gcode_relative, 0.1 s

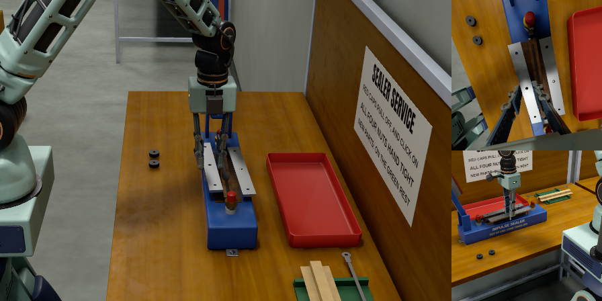R 428 207 106, 0 0 -100, 100 6 0, 27. Base. Camera 324 -1057 806, 10 88 -47, 100 -9 4

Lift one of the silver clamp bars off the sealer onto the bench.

G91 G1 X-5.6 Y-0.1 Z4.8 A0.0 B-0.1 C-0.2 S0.0
